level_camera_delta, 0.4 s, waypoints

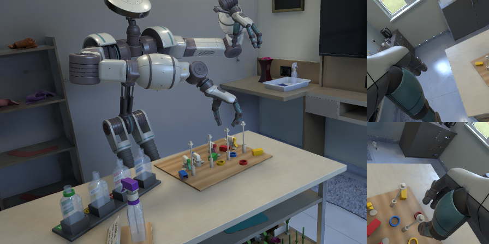R 145 466 1384, 0 100 0, 95 0 -31, 42, tips 21 27 154, 34 89 155, 9 89 155. L 300 188 1769, 0 100 0, -68 0 73, 119, tips 21 14 152, 30 -130 154, 6 -130 154. Base. Camera 656, -3 31 95, 100 9 0

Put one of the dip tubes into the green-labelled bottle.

R499511500500499500492t500506500i500496500m500496500 L500500500 B500500500
